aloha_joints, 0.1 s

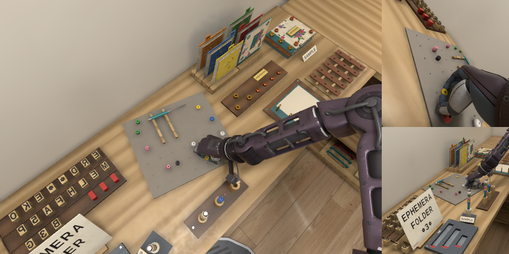R joints 103 34 -144 112 17 -23 92, 474 -82 3, 2 2 -100, 75 66 3, 7, tips 14 22 90, 16 47 91, 6 37 63, -8 34 56, -18 33 50. Torso joints 625. Camera 269 70 737, 39 -18 -90, -37 -93 3
[1.791, 0.595, -2.505, 1.946, 0.295, -0.398, 1.599, 0.09, 0.014, 0.022, 0.090, 0.016, 0.047, 0.091, 0.006, 0.037, 0.063, -0.008, 0.034, 0.056, -0.018, 0.033, 0.050, 0.625]

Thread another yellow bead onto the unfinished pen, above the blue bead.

[1.790, 0.595, -2.505, 1.948, 0.294, -0.401, 1.598, 0.06, 0.014, 0.024, 0.089, 0.015, 0.046, 0.091, 0.006, 0.037, 0.060, -0.008, 0.034, 0.053, -0.017, 0.033, 0.048, 0.625]
